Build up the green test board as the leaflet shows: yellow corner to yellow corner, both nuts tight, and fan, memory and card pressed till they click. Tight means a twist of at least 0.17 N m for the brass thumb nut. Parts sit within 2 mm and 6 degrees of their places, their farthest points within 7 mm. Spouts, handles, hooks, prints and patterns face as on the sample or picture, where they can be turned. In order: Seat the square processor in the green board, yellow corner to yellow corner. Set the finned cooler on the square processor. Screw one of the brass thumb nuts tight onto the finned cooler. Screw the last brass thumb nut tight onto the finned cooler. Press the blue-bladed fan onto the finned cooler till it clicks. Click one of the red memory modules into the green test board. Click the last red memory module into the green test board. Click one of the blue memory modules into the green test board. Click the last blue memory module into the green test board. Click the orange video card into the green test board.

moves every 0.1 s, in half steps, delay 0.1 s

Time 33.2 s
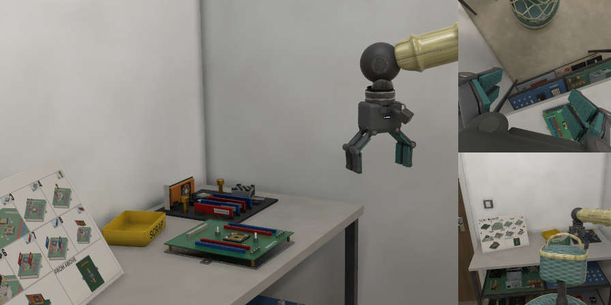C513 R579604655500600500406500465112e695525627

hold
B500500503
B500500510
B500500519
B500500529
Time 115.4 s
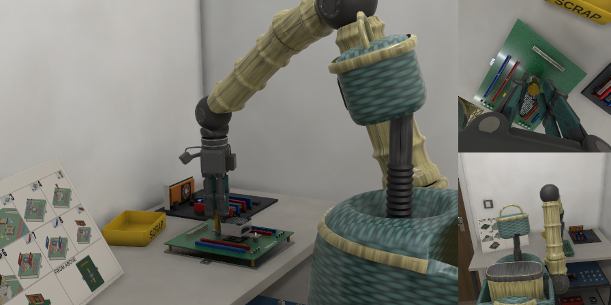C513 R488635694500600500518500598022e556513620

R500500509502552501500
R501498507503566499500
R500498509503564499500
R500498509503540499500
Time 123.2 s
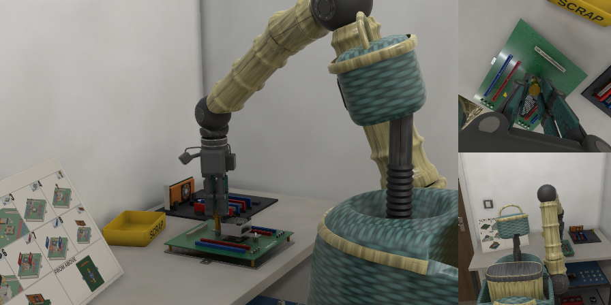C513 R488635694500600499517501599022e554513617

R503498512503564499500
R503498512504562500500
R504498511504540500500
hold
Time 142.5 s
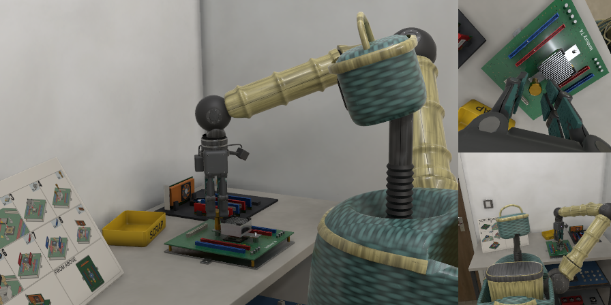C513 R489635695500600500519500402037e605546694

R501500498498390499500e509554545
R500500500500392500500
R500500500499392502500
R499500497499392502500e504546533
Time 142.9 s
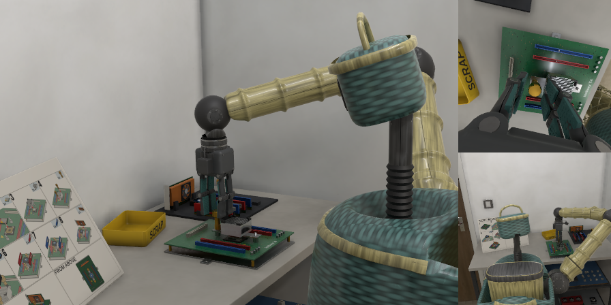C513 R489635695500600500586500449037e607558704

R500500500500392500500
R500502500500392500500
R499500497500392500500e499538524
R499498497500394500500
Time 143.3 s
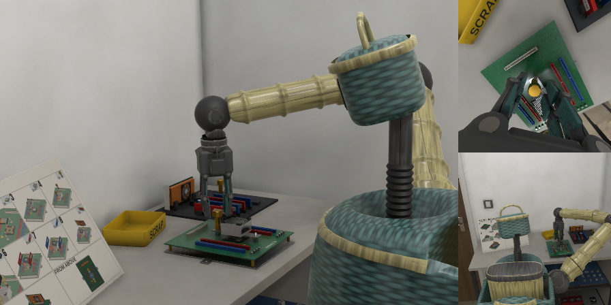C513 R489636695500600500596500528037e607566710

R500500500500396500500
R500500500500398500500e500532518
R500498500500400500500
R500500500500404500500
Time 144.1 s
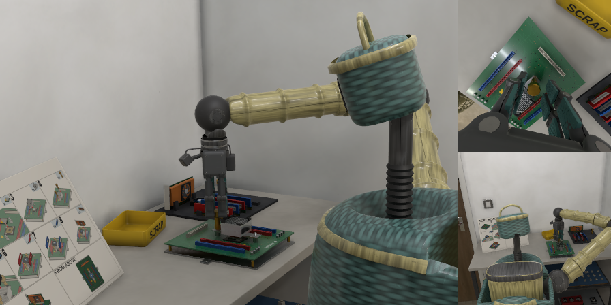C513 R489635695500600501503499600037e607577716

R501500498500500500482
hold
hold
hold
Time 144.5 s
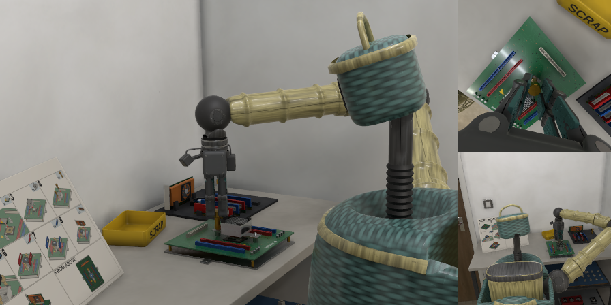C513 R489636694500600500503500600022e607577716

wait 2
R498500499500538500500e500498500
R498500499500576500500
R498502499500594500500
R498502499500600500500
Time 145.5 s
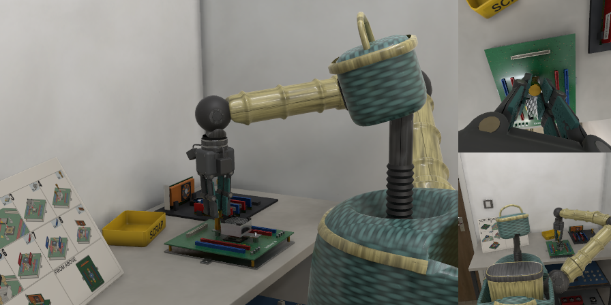C513 R489636694500600500589500547021e607570712

R498502499500606500500
R498502499501608498500e497462474
R498502499501608498500
R498502499501608498500e493456468
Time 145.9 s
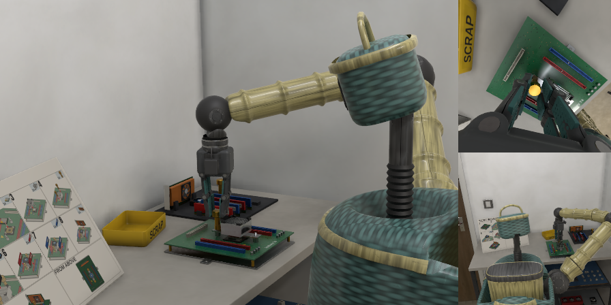C513 R489636694500600499595500468022e607562707

R498502499500608500500
R498502499500610500500e492450463
R498500499501610498500
R498500499501608498500e483444452
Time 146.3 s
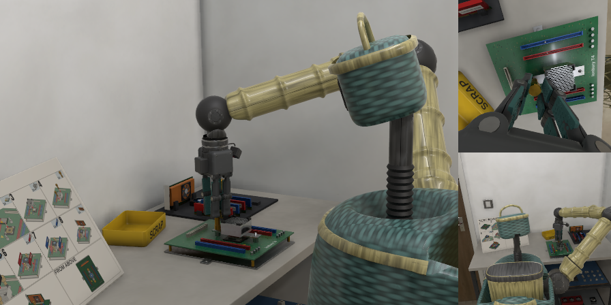C513 R489636694499600499540500409022e606552699

R498500499501608498500
R498500499501610498500e478444440
R498500499503610499500
R498500499503608499500e471442432
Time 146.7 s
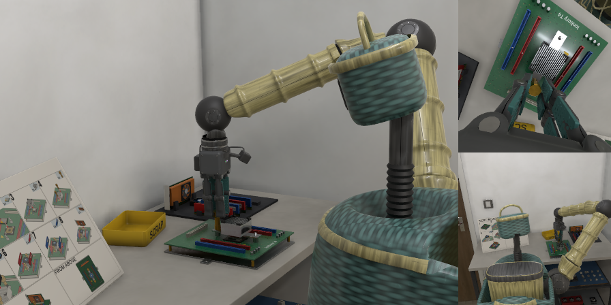C513 R489636694500600499460499409022e602539688

R498500499501608498500
R498500499500608500500
R498500499503608499500e454446415
R498500499501610498500
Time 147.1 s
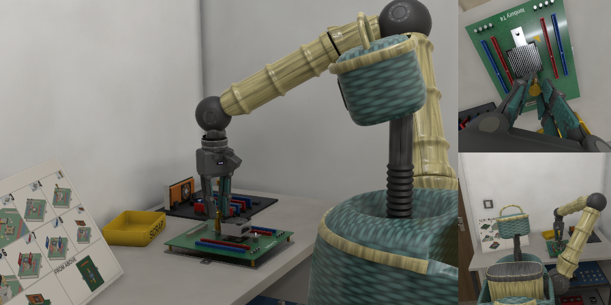C513 R489636694499600499405499468022e595527672

R498500499501610498500e445456413
R498500499501608498500
R498500499501608498500
R498500499501608498500e430472406
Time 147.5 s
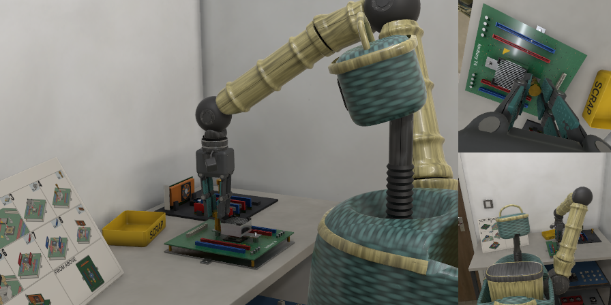C513 R489636694499600499413500549021e584517653

R498500499501608498500e430480410
R498500499501608498500e427486409
R498500499502608496500e422494409
R498500499502608496500
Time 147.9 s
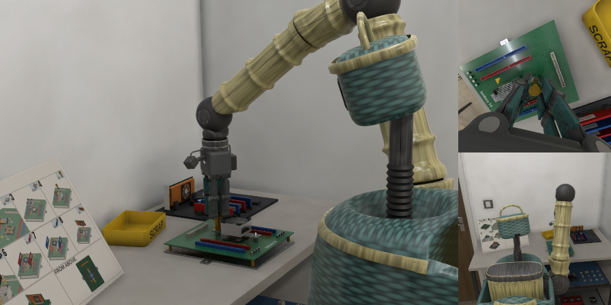C513 R489636694499600499477501597021e569513633

R500500500503602499500e423506416
R500500500503592499509
R500498500501558498500
R500498500501514498500e476506477
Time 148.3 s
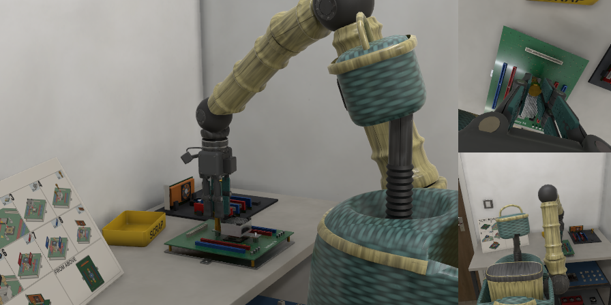C513 R488636694499600499552501586024e552514616

R502500501501468498500
R501502498500430500500
R501500498500404500500e570488570
R502500501500392500500
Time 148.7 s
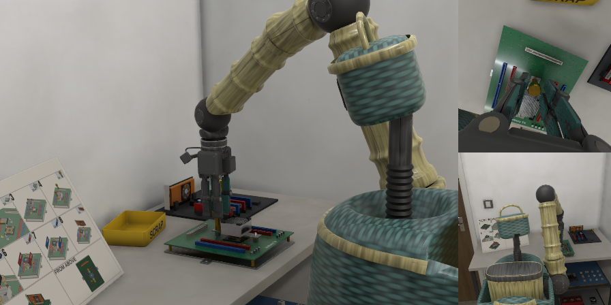C513 R488636694500600500536500593031e554513617

R500500500499388502500e580498590
R498500499499386502500
R500500500499386502500e578514596
R500500500500386500500e576524599
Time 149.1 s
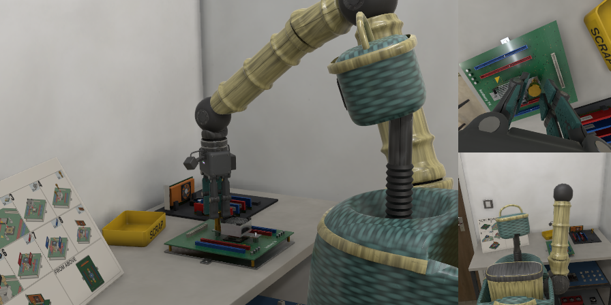C513 R488636694500600500454500589031e571513636

R500500500500386500500
R499500497500386500500e564536596
R499498497500386500500
R500500500497386501500e556550594
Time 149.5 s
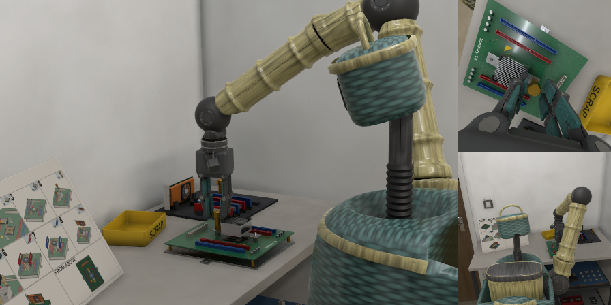C513 R488636694500600500402500521031e586519657

R500500500498386499500e550556593
R500500500500388500500
R499500497499388502500e538560581
R499500497500386500500
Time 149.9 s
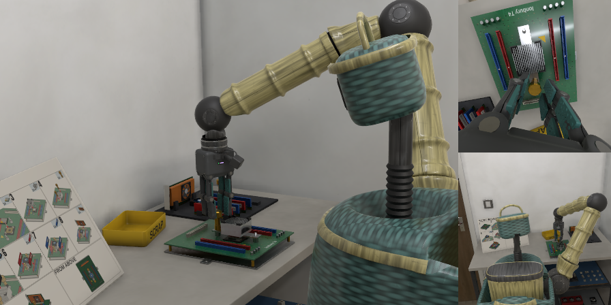C513 R489636695500600500421500439031e598530677

R500500500500386500500e527564571
R499502497500386500500
R500500500500386500500e520562559
R500500500500386500500
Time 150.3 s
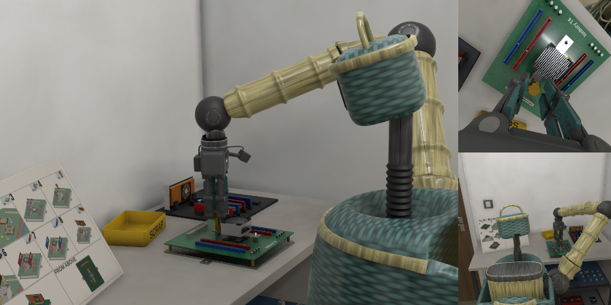C513 R489636694499600500496500400031e604544692

R500500500498388499500e512556548
R499500497500390500500
R498500499500390500500e507550537
R501500498500390500500
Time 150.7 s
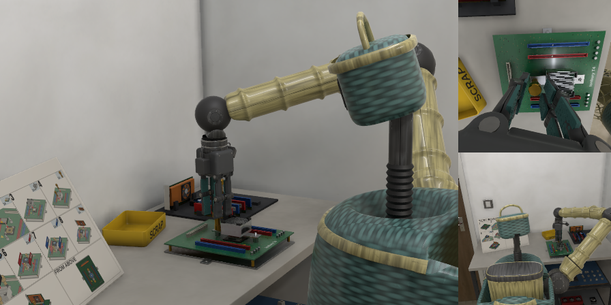C513 R489636694500600500573500431031e607556703

R500500500500394500500
R501500498500396500500e502540528
R499500497500396500500
R498500499500396500500
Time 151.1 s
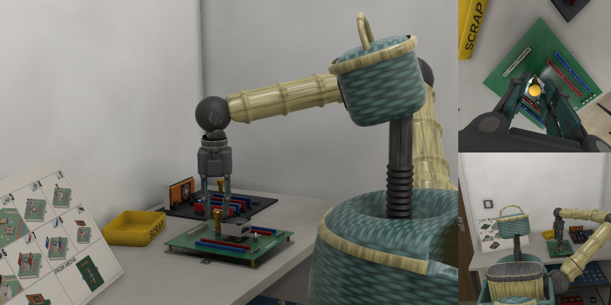C513 R489636694500600500600500506031e608565709

R500500500500396500500e498536521
R501500498500396500500
R500500500500396500500
R498498499500400500500e497528514
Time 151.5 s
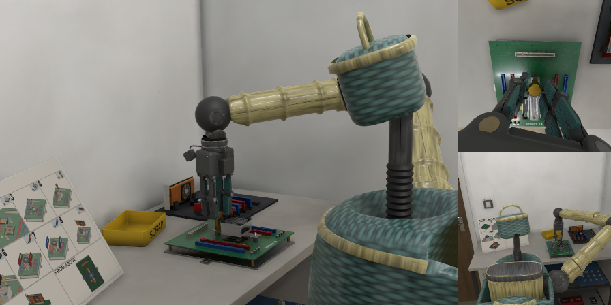C513 R489636694500600500565500576031e608573714

R499500497500410500489
R500500500500440500500
R500500500500472500500
hold
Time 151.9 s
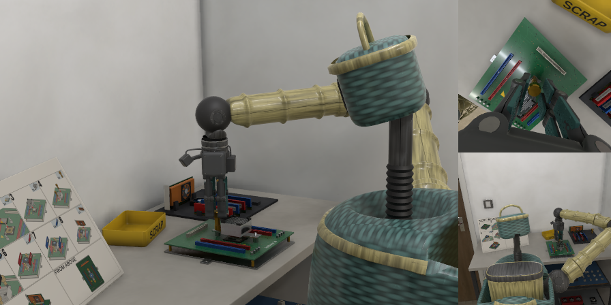C513 R489636694499600500507500600022e607578716

R498498499500498500500
hold
hold
hold
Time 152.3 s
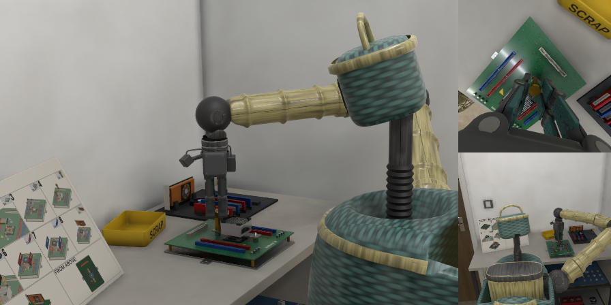C513 R489636694499600500503500600022e607578717

hold
R500498500500538500500
R498498499500576500500e500482491
R498498499500594500500
R498498499500602500500
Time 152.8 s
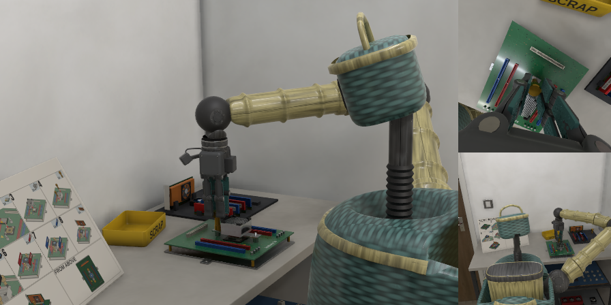C513 R489636694500600500538500592022e607576716

R498498499500606500500e501472485
R498498499500604500500
R498500499500604500500
R499500497501604498500e499466479
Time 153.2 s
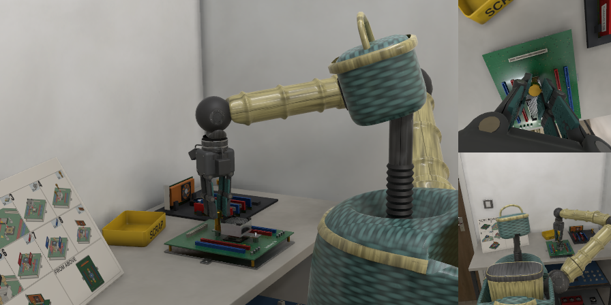C513 R489636695499600500593501538022e608570712

R498500499501584498500
R498498499500556500500
R498498499500540500500
R498498499500536500500
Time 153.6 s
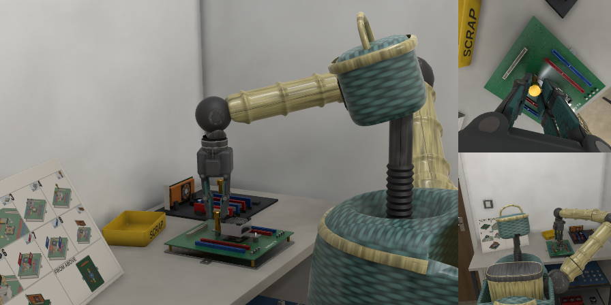C513 R489636694500600499599500483022e607564708

R498498499502534501500
R498498499502534501500e499490493
R498498499500554500500
R498500499500586500500
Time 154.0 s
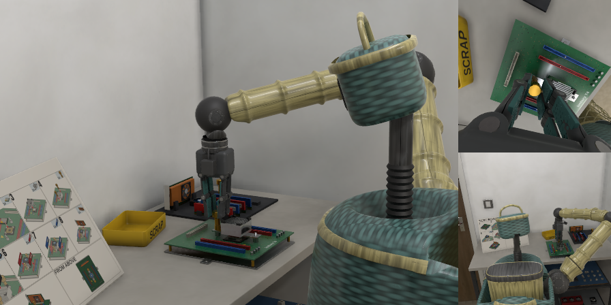C513 R489636694500600500590500456022e607561706

R498500499500604500500e493454465
R498498499500608500500
R498498499500608500500e487450458
R498498499501608498500
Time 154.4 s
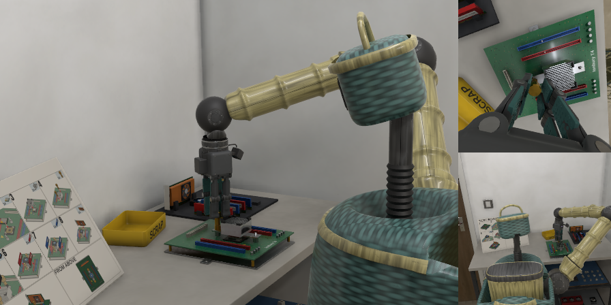C513 R489636694499600499533500406022e606551699

R498498499501590498500e485454457
R498498499500562500500
R498498499500542500500
R498498499503536499500
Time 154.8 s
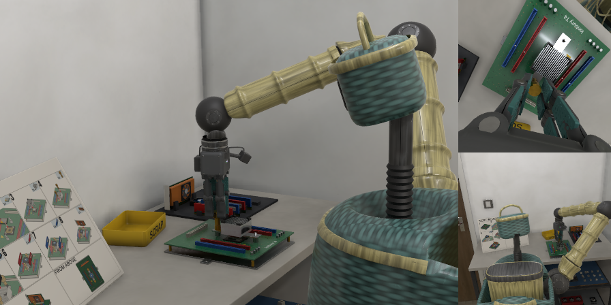C513 R489636694499600499474499403022e604542691

R498498499502536501500
R498500499500500500500
hold
hold
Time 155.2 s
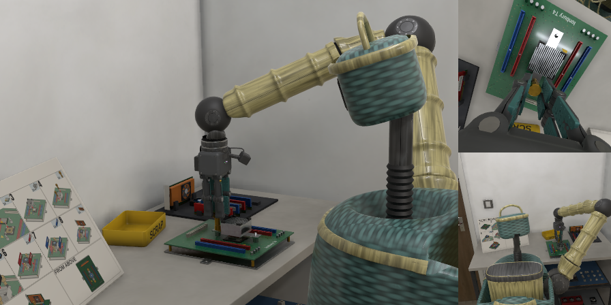C513 R489636694500600500463500407022e602539687

hold
hold
R500500500500500500494
R500500500500504500500
R500500500500512500500
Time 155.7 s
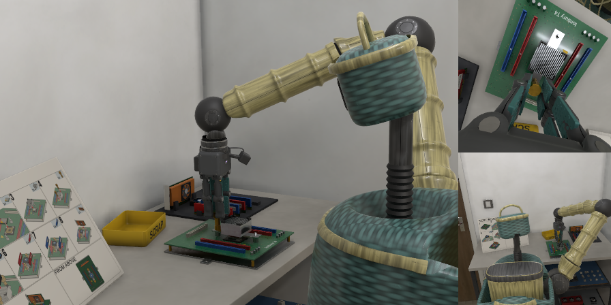C513 R489636694500600500464500407021e602539687

R498500499500524500500e496490489
R498500499500530500500
R498500499502520501500
hold
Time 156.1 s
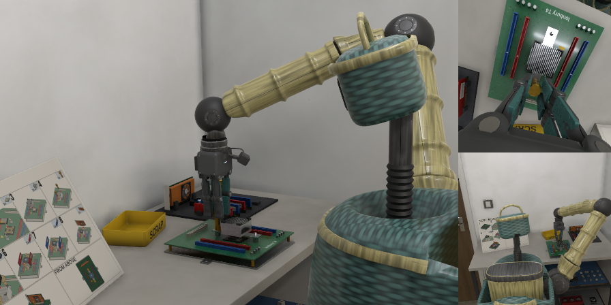C513 R489636694500600499450500413021e601537685

R500500500500502500500
hold
R500500500500502500500
R500500500500512500500
R500500500500520500500
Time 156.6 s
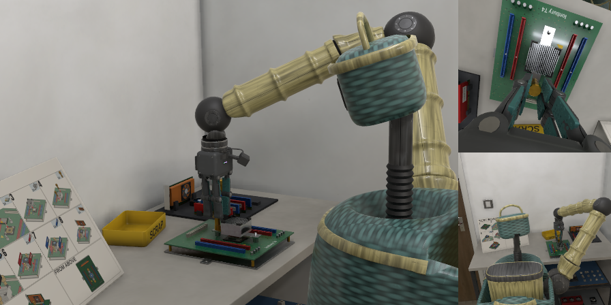C513 R489636694500600500447500415021e601536684

R498500499500516500500
hold
hold
R500498500500502500516
